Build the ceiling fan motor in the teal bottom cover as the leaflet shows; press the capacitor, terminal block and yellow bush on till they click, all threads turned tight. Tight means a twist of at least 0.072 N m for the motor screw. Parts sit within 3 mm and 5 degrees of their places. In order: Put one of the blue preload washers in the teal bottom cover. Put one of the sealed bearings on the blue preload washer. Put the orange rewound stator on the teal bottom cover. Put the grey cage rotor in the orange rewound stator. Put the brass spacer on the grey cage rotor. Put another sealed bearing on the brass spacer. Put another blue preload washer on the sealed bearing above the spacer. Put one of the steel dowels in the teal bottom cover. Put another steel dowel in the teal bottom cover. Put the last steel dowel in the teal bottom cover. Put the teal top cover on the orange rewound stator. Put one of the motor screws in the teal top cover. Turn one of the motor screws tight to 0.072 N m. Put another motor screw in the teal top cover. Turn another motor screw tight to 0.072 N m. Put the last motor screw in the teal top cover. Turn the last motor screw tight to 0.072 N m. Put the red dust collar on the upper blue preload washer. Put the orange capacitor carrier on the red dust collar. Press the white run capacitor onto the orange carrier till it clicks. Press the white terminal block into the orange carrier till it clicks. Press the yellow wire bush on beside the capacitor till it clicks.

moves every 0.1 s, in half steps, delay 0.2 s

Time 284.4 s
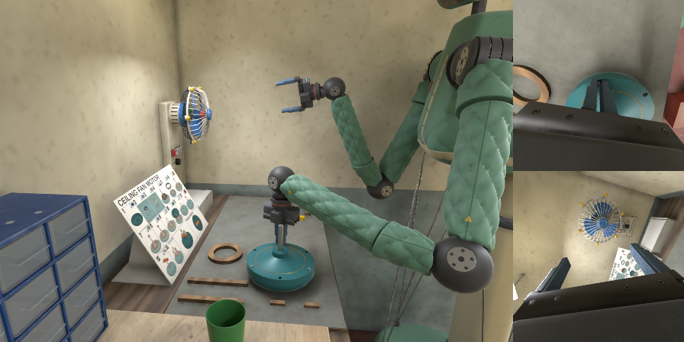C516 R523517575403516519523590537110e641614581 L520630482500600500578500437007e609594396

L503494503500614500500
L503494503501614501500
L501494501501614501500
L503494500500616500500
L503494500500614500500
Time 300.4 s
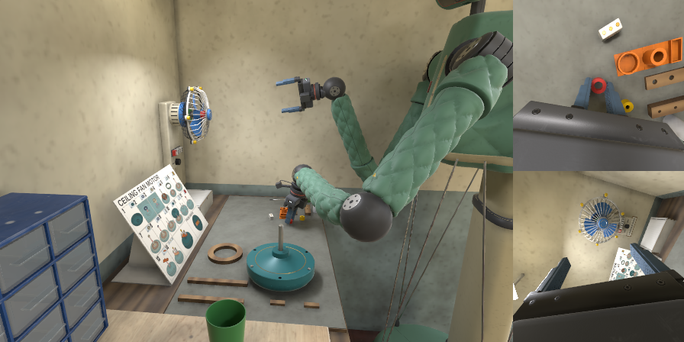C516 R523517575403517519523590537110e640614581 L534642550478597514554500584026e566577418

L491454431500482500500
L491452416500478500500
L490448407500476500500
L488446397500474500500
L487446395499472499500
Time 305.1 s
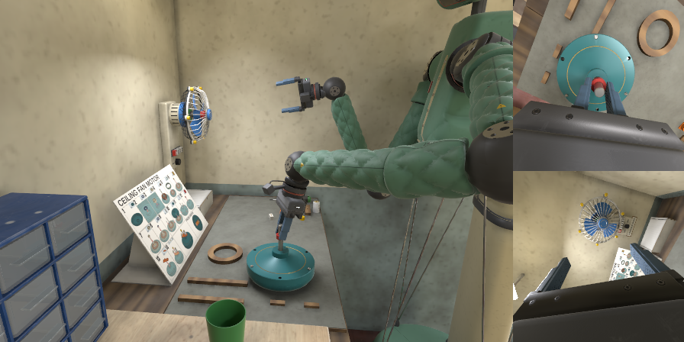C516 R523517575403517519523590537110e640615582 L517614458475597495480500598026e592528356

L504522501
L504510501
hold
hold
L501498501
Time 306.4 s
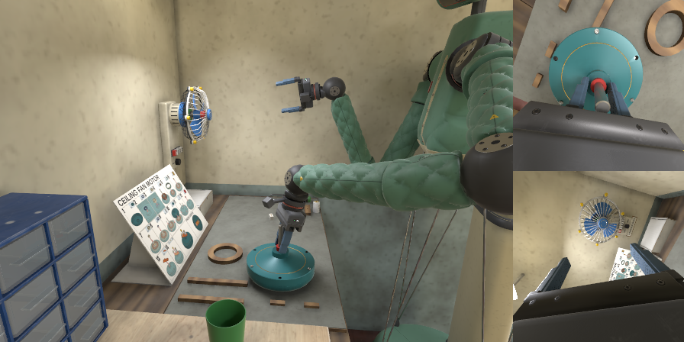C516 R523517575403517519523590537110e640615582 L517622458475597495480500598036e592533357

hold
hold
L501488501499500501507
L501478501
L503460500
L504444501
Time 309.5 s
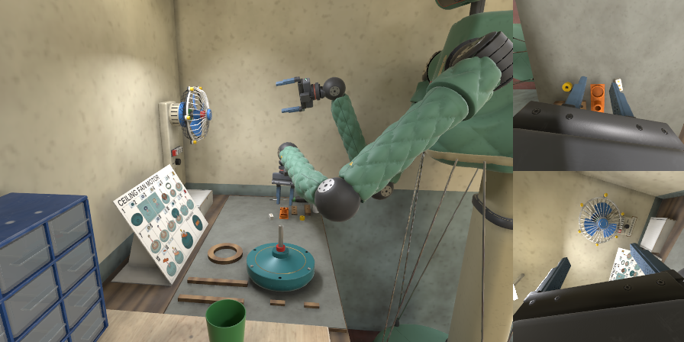C516 R523517575403517519523590537110e640614581 L530627560494598480404500527043e555576447

L511516562501480501500
L508510543501486501500
L504506524
L504502513500498500500
hold
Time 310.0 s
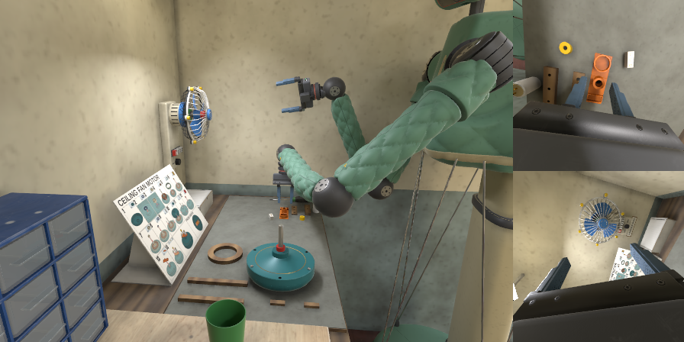C516 R523517575403517519523590537110e640614581 L532632575498598479401500512043e557581462

hold
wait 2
L501502501
L500506500
L500516500
L500526500
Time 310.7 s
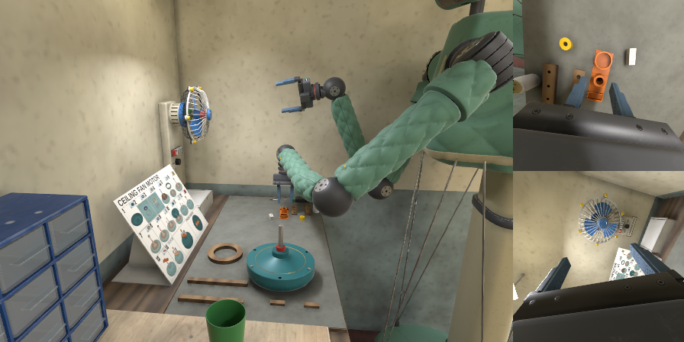C516 R523517575403517519523590537110e640614581 L532633575498598479401500512043e557582463

L500530500
L499528499
L500522500
L501512501
hold
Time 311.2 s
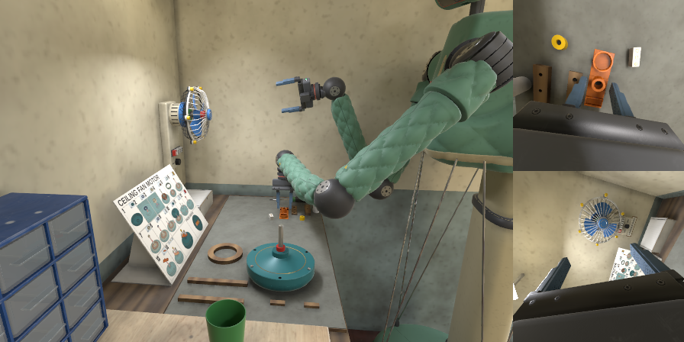C516 R523517575403517519523590537110e640614581 L531639575498598479401500512043e559583463

hold
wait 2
L501498501500498500500
hold
L503498500
hold
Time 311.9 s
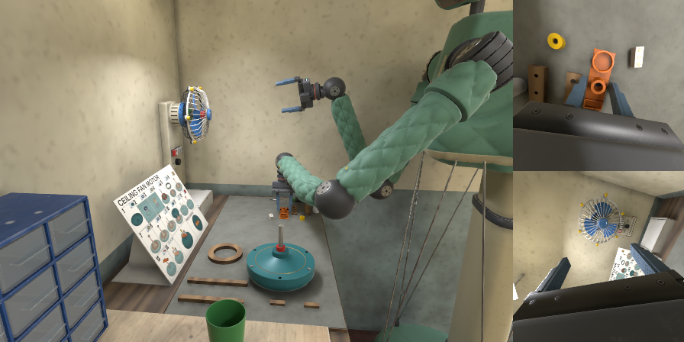C516 R523517575403517519523590537110e640614581 L531641575498598479401500511043e559584463

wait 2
L501496501500500500460
L501496501500500500460
L501498501500500500462
hold
L504498501
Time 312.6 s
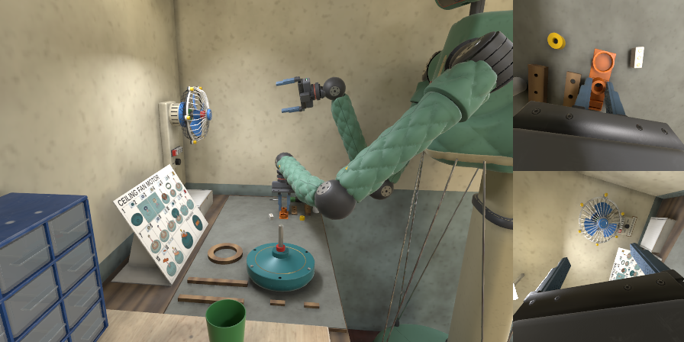C516 R523517575403517519523590537110e640614581 L531641575498598480401501511024e559584463

hold
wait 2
L501494501
L501490499
L500482494501498501500
L502478487500494500500
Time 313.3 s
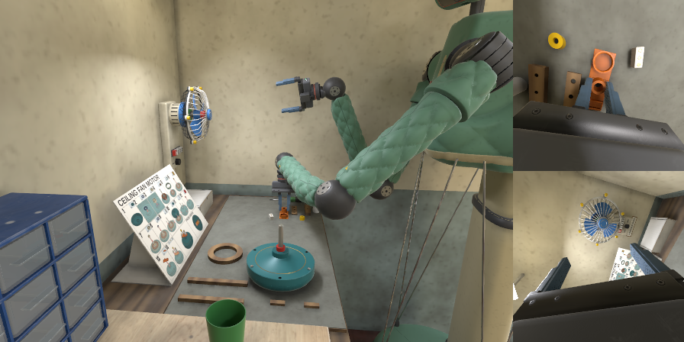C516 R523517575403517519523590537110e640614581 L531640575498598480401501511024e559584463

L500474472500488500500
L499468456500482500500
L495466438500474500500e495488449
L494462425499468501500e478464435
L491462414499464501500e466442419
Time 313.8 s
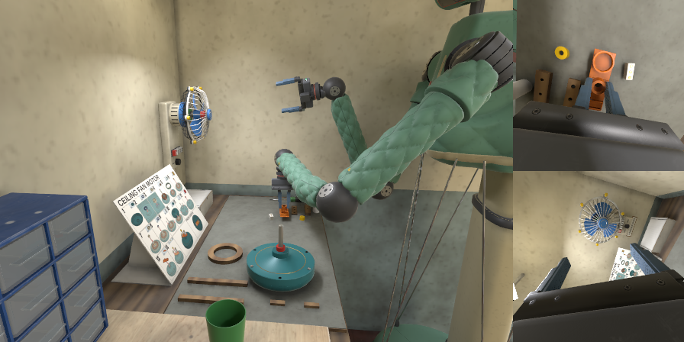C516 R523517575403516519523590537110e640614581 L530634566501598480400500498024e559583455

L490460409500462500500e464434412
L491460405500460497500e477442411
L491458405500458497500e497460414
L491458405499458499500
L494460408499460499500e519478420
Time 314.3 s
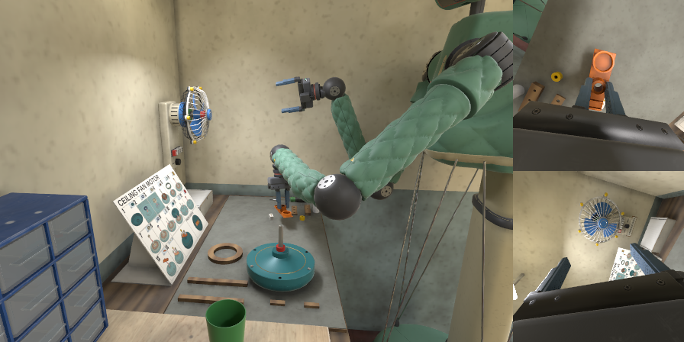C516 R523517575403517519523590537110e640614581 L527624542507598481406500465024e554569431

L493460404500460500500e507452412
L491460408500460500500e507446415
L490458407499460501500
L491458405499460499500
L493460407499460499500
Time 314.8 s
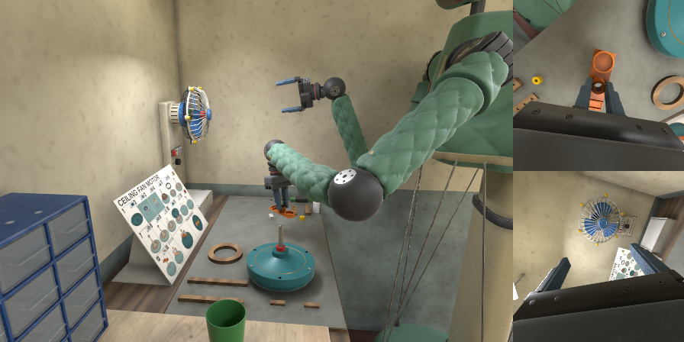C516 R523517575403516519523590537110e641614581 L524615518513598485425500434024e558559408

L490458407500458500500
L490460407500460500500
L490460407500460500500
L491458408500460500500
L491460408499460499500
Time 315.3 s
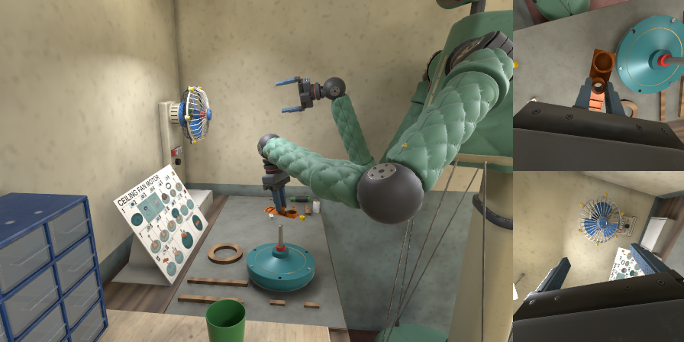C516 R523517575403516519523590537110e641614581 L521605494518598491453501412024e568550387

L491462414499462499500
L491466422499466501500e530450445
L492470435499472501500e526456455
L496476450500478500500
L499486467500486500500
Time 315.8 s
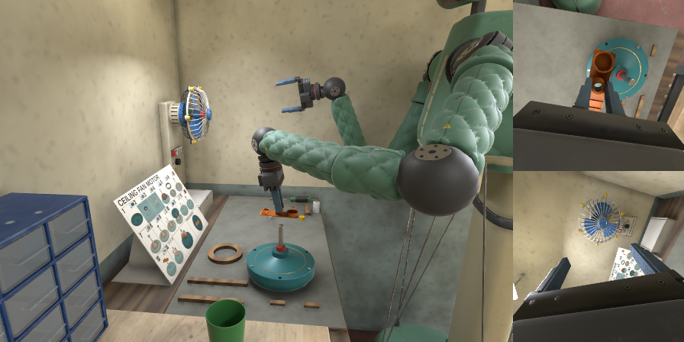C516 R523517575403516519523590537110e641614582 L518597472520598497483500401024e577537370

L500490480500490500500
hold
L501496499
hold
hold
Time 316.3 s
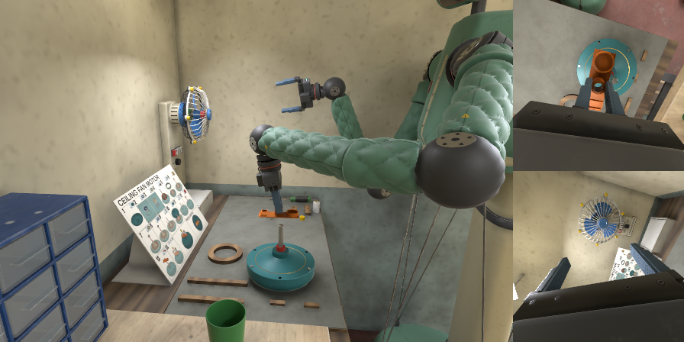C516 R523517575403517519523590537110e641614582 L517595467521598498491500400024e580534366

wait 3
L503496497
L504496493
L506496483
L507498476
L507498470
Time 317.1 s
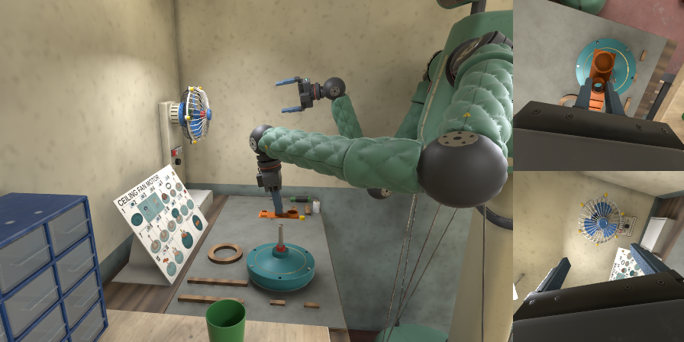C516 R523517575403517519523590537110e641614581 L517595465520598498491500400024e581533365

L507500470
L506504475
L504508482
L503510492
L504512499
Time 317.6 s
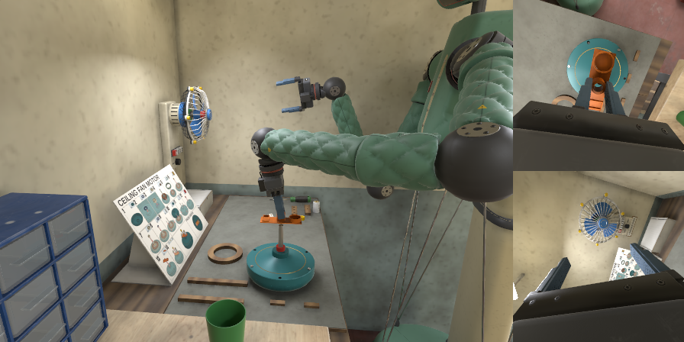C516 R523517575403516519523590537110e641614582 L518597458520598499491500400024e585529361

L503510503
L503508503
L503504503
L503502500
L503498500
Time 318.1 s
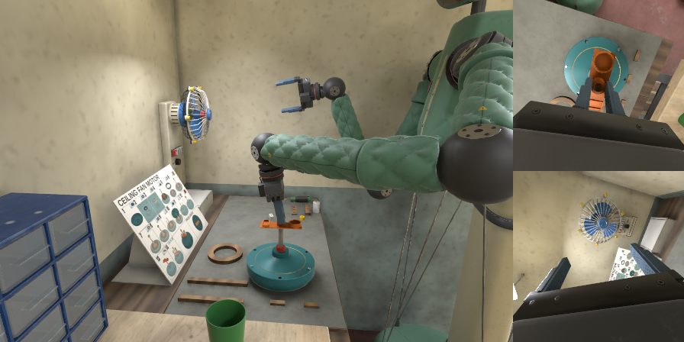C516 R523517575403517519523590537110e641614582 L518600458521598498491500400024e585530361

hold
hold
L501502501
L503512503
L504526501
L503540500
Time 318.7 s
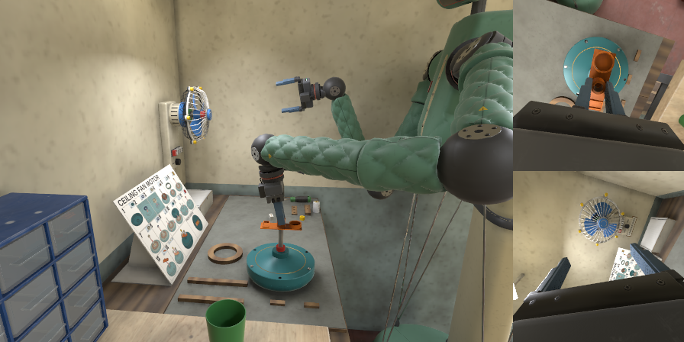C516 R523517575403516519523590537110e641614582 L518600458520598498491500400024e585530361

L503548500
L504550501
L503544503
L501532501
L503518500
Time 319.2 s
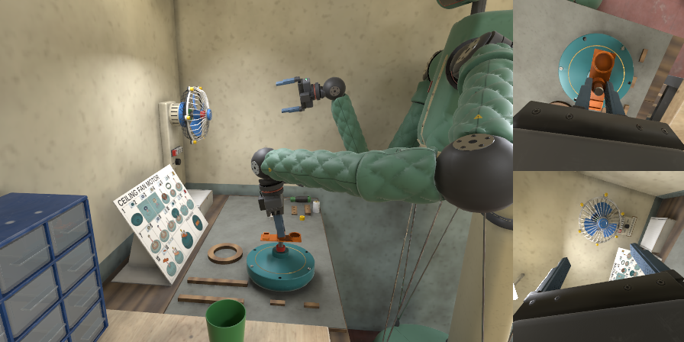C516 R523517575403517519523590537110e641614582 L518612458521598499491500400024e585535363

L503506500
L503500500
hold
hold
L504500501500500500510
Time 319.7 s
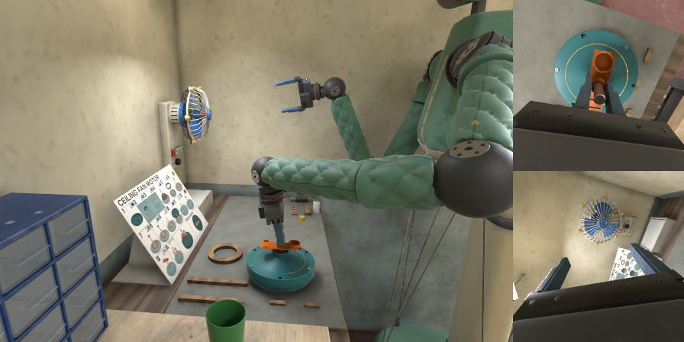C516 R523517575403516519523590537110e641614582 L518616458521598499491500400024e585537363

hold
hold
hold
L501496501
hold
hold
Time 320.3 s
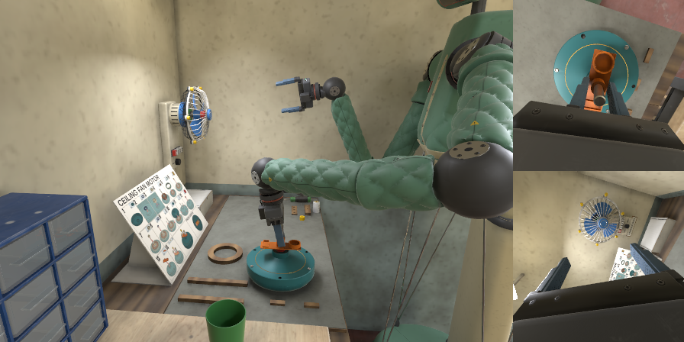C516 R523517575403517519523590537110e641614582 L518617458521598499491501400034e585537363

hold
L503488500500500500511
L503478500
L501462501
L503448503
L504438504
L506436509499498501500
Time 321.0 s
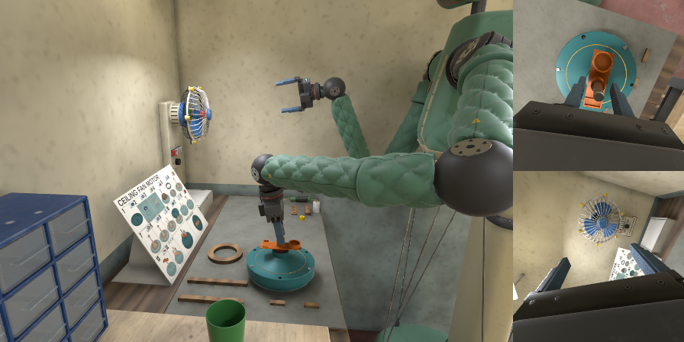C516 R523517575403517519523590537110e641614582 L518611458521598499491501400045e585534362

L510444521
L515454536499496501500
L523474555500494503500
L529492570500492503500
L539506588500492503500e471544539
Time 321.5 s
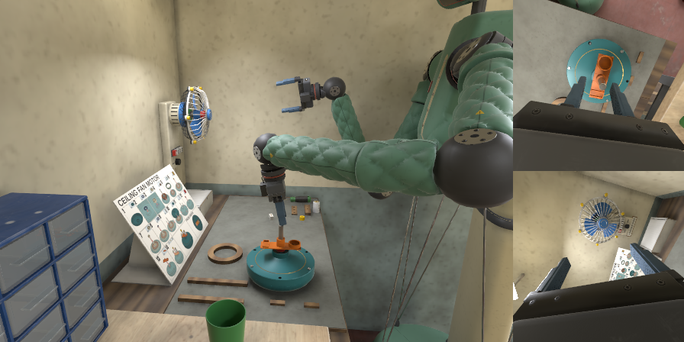C516 R523517575403516519523590537110e641614582 L520598463519598498493500400045e583533363

L541514597500490506500
L543518601500490506500
L544522602500488506500
L543522601499490504500
L544522602499490504500
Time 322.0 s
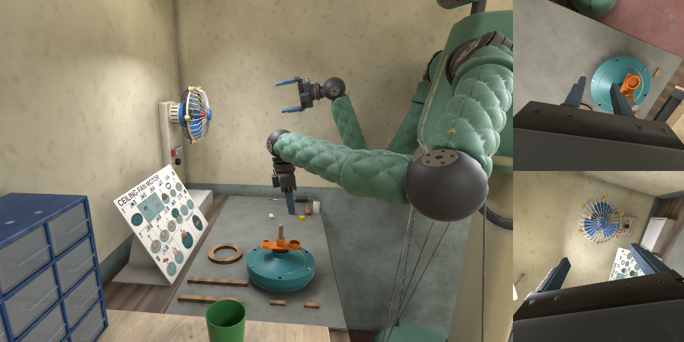C516 R523517575403517519523590537110e641614581 L529602486516599500501500400045e576546375

L543520601500490506500
L544522602500488506500
L544522602500488506500e475558580
L544522602500490506500
L544522602500490506500
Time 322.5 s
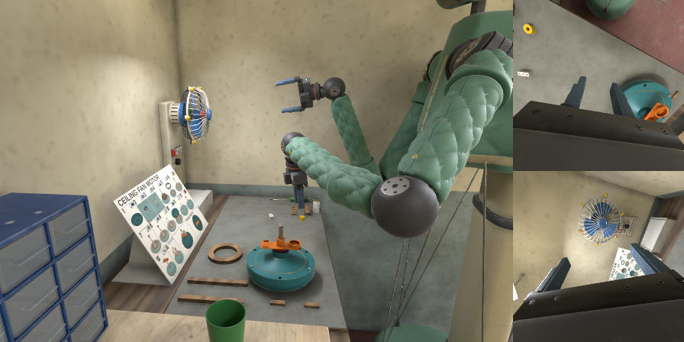C516 R523517575403517519523590537110e641614581 L540608512511599500511499401045e570563394

L544524602499490504500
L543522604499488504500
L543522601500490506500
L545522604500490506500e490548596
L544522600500490506500e492542595
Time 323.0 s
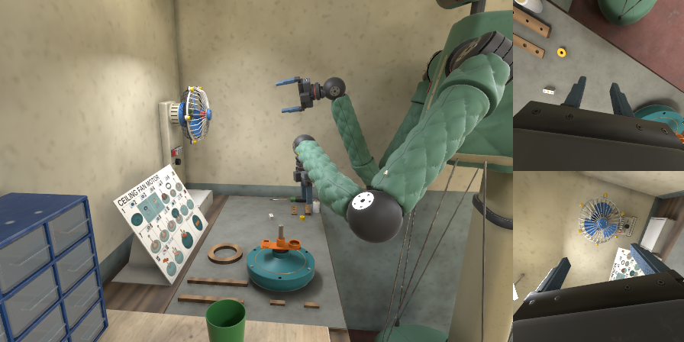C516 R523517575403517519523590537110e641614581 L551615538507600500521499402045e567578418

L543520601500488506500e497540598
L543522601500488506500
L540520598500490506500
L537518587499492504500
L533514574500492503500
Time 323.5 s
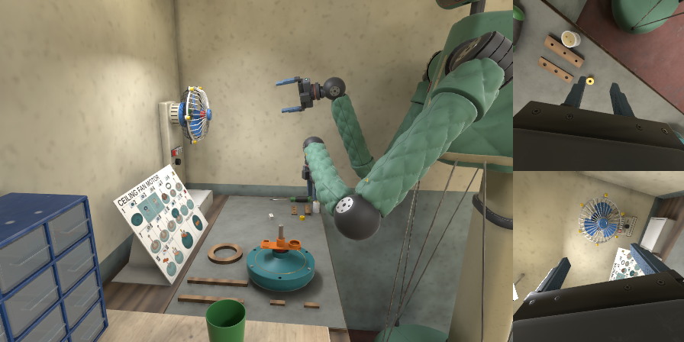C516 R523517575403517519523590537110e640614581 L561620561503600500530499405045e567586438

L528512560500494503500e505516559
L517506537500496503500e500506537
L510502524
L506500511501498501500
hold
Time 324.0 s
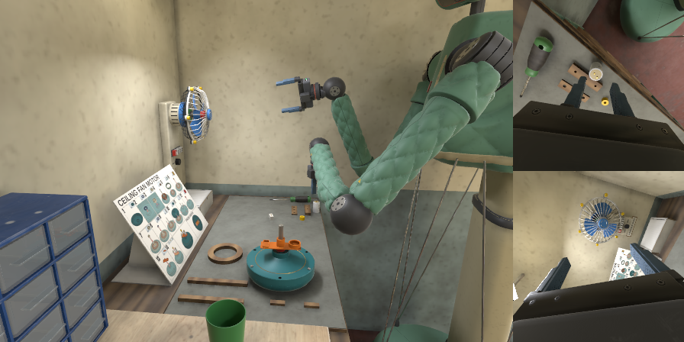C516 R523517575403517519523590537110e640614581 L568624579500600500535500406045e569592456

L504498501
hold
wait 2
L503502500
L503506500
L503516500
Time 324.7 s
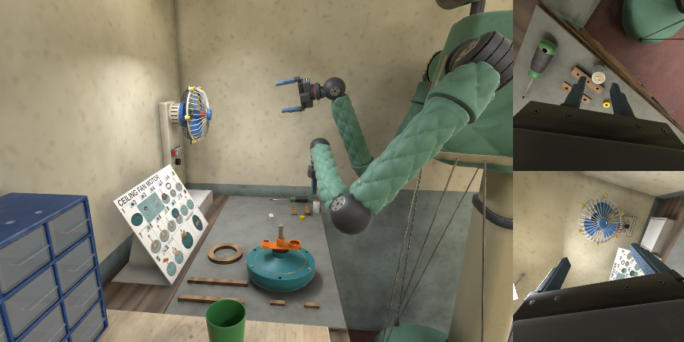C516 R523517575403517519523590537110e640614581 L568625580500600500536500407045e569593457

L500524500
L500534500
L500536500
L501534501
L501528501
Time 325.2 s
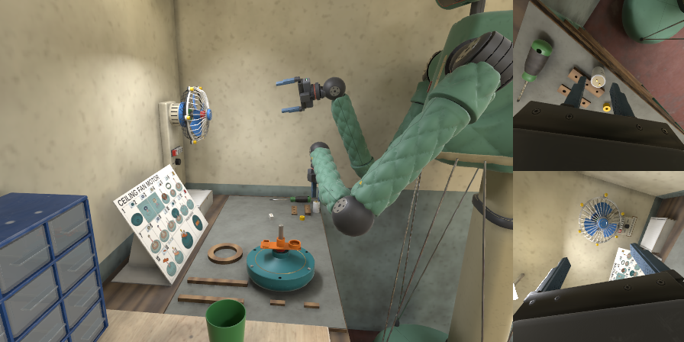C516 R523517575403517519523590537110e640614581 L568630580500600500536500407045e571594456

L503518500
L503510500
L501504501
hold
hold
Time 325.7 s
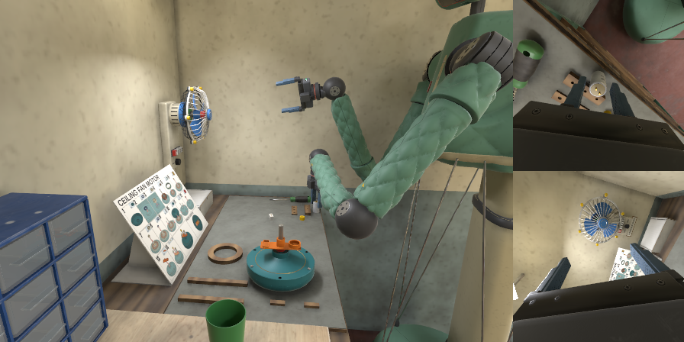C516 R523517575403517519523590537110e640614581 L568637580500600500536500407045e573596455

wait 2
L503498500500500500460
L503498500500500500460
L503498500500500500460
L501498501500500500472e490494504
Le490494504
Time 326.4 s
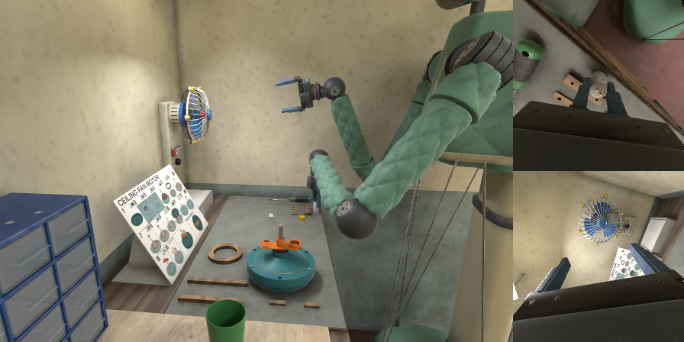C516 R523517575403517519523590537110e640614581 L568637580500600500536500407028e573596455

hold
hold
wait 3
L503490500
L503482497500502500500
L499472487500504500500
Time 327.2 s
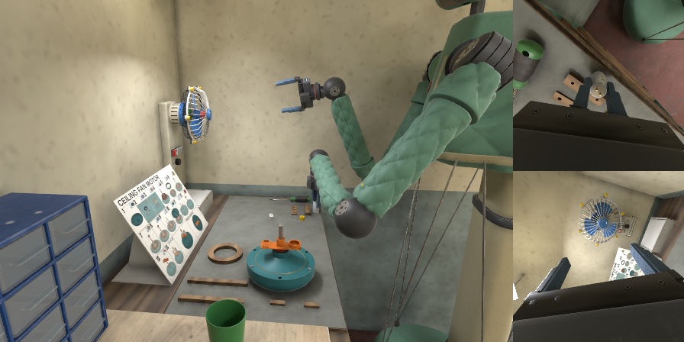C516 R523517575403516519523590537110e640614581 L568637580500600500536500407027e572595455

L495464474499508501500
L488458456499514501500
L481454440500518500500
L474458419500524500500e474456422
L471462405500528500500e474448405
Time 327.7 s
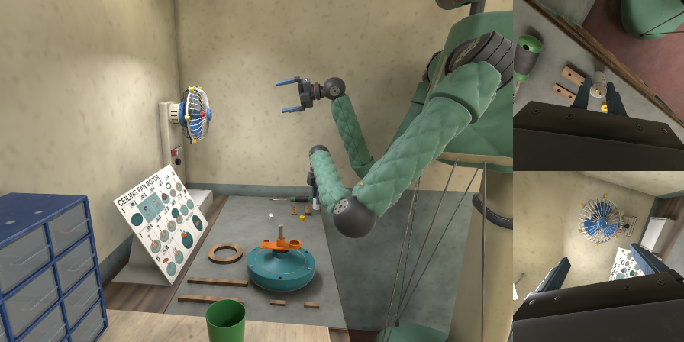C516 R523517575403516519523590537110e640614581 L566629573499600500529500404027e569591447

L470468398499530499500e480444399
L467470392499532499500e486442394
L469470394500532500500e493438395
L469470391500532500500e498434392
L467470392499532501500e503430394
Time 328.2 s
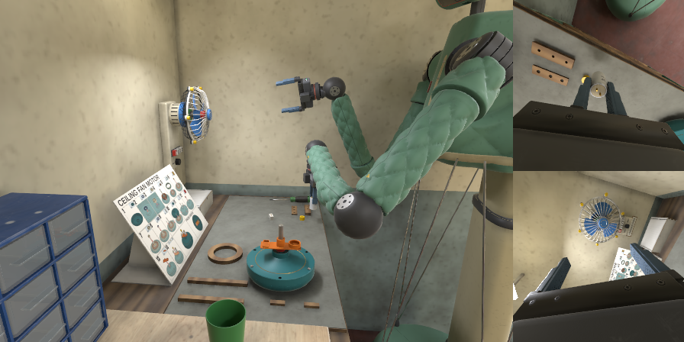C516 R523517575403517519523590537110e640614581 L558621548500600501504501400027e564576420

L469472394499532501500e508430400
L469470394500532500500e514426400
L467470392499532499500
L467470392499532499500
L469472394500530500500
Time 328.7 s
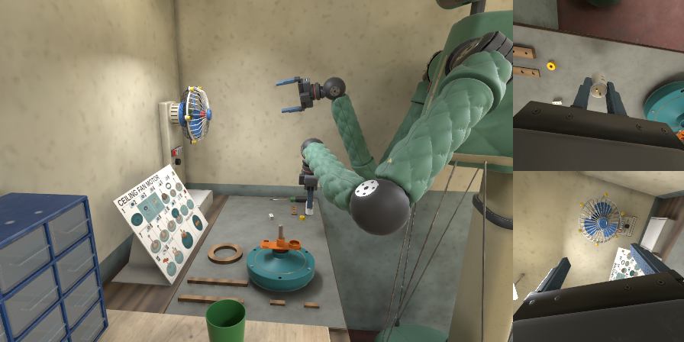C516 R523517575403516519523590537110e640614581 L550615523499600501478501402027e566562398

L467470392500532500500
L467468392499532501500
L467468392499532501500
L467470392500532500500
L470472395500532500500
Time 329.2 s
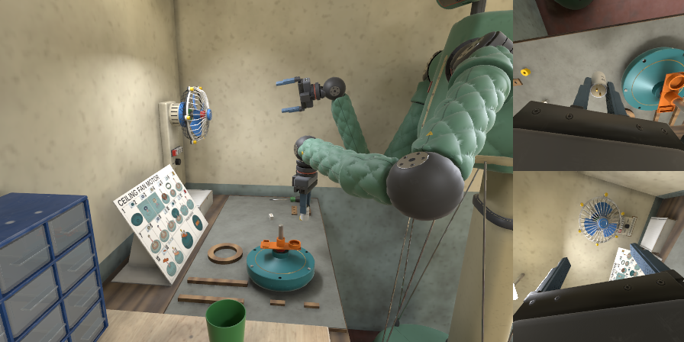C516 R523517575403516519523590537110e641614581 L539607492500600500449500414027e577537370

L469474396499530501500e543422441
L473482406499528501500
L477490422500524500500
L484500440499518499500
L486504455500512500500
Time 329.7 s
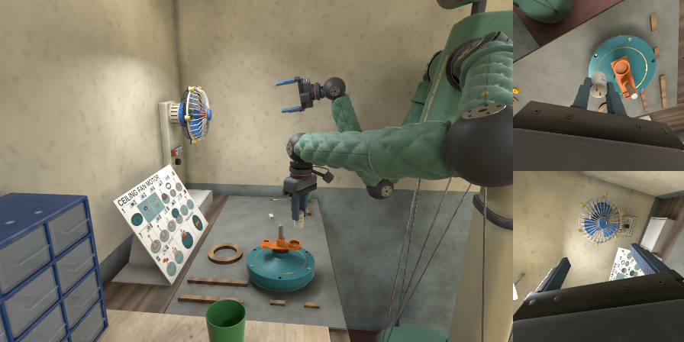C516 R523517575403516519523590537110e640615582 L532602468499600501430500429027e586521357

L495508474499508501500
L499508490
L503504500
L501500501500500500500
hold
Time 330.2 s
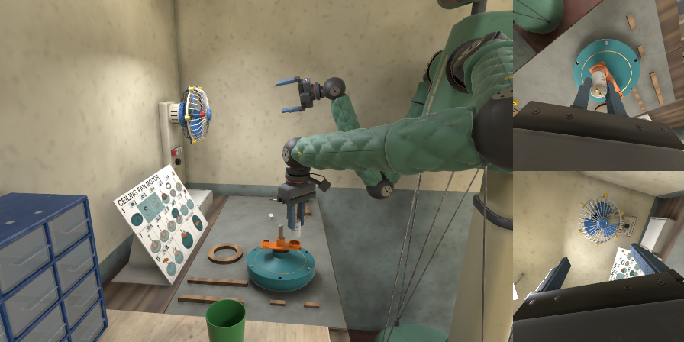C516 R523517575403517519523590537110e640615582 L528604458500600500422500437027e591516353

hold
L504496501
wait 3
L501498501
L503500500
L503504500
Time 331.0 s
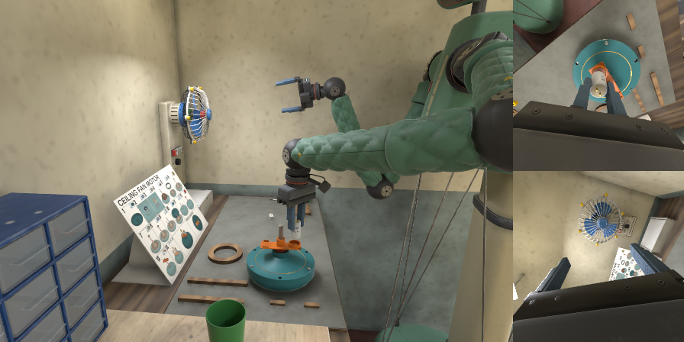C516 R523517575403517519523590537110e640615582 L528604458500600500422500437027e591516353

L503508500
L503512500500500503500
L503514500499500504500
L504516501500500506500
L504518501500500506500
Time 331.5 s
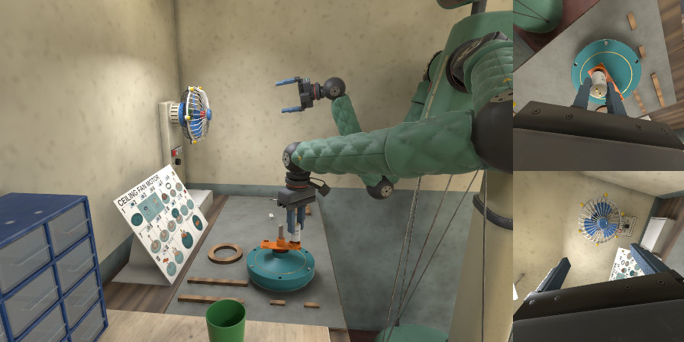C516 R523517575403517519523590537110e640615582 L528607457499600500422499437027e591517353

L506518500501500507500
L504520501500500506500
L504524501500500506500
L504526501
L503528500
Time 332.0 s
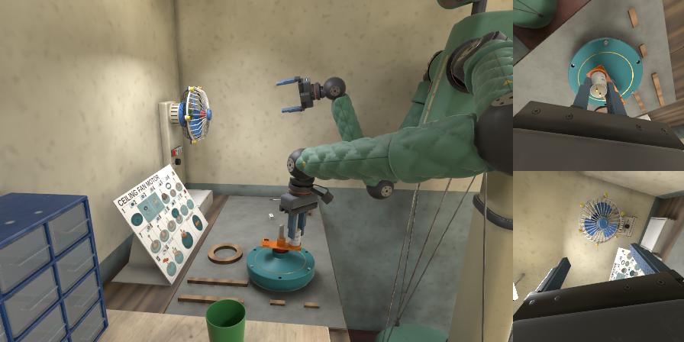C516 R523517575403516519523590537110e640614582 L528611457493600500423494437027e592518353

L503528500
L503516500500500494500
L501508501499500493500
L501498501499500490500
L501492501499500490500
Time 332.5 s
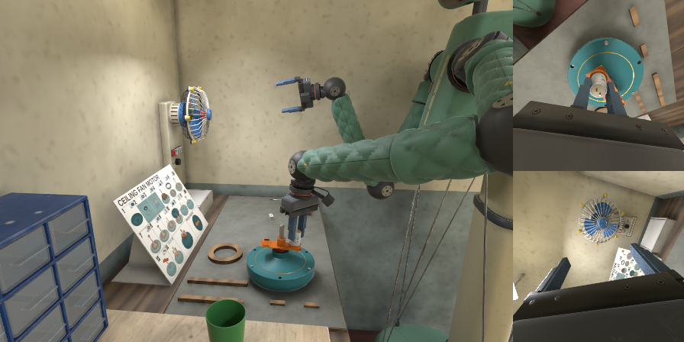C516 R523517575403516519523590537110e640614582 L528612457493600501423495437027e592518353

L501486501499500493500
L503484500499500496500
L504486501
hold
hold
